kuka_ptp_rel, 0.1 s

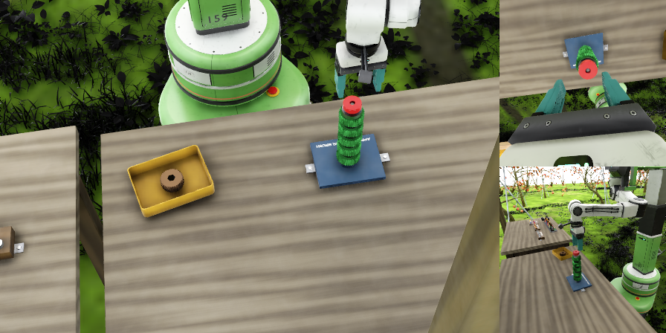R joints -73 82 86 91 -82 -93 163, 777 215 280, 0 0 -100, -2 -100 0, 70. Torso joints 539. Base. Camera 1765 -123 1522, -56 5 -83, 18 98 -6

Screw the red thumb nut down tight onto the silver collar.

PTP_REL {A1 -2.17, A2 0.07, A3 -0.73, A4 -0.39, A5 -0.05, A6 -0.59, A7 -0.75}
